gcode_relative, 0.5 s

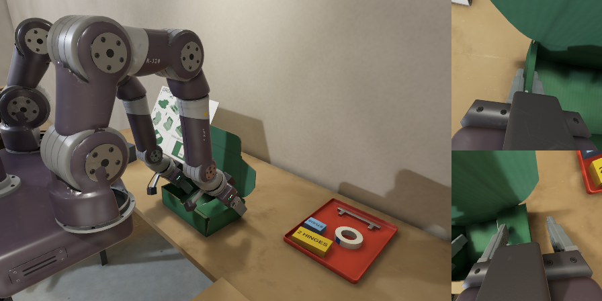R 454 -141 888, 62 9 -78, -2 -99 -12, 75. L 464 99 825, 59 -2 -81, -2 -100 1, 15. Base. Camera -84 -652 1396, 64 65 -41, 72 -70 2

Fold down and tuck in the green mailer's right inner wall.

T1 G91 G1 X2.4 Y28.6 Z-17.5 A-5.5 B0.0 C0.2 S35.5
T2 G91 G1 X-0.2 Y-0.2 Z0.1 A0.0 B0.0 C0.0 S14.7
M100 (base) 0.0 0.2 0.1
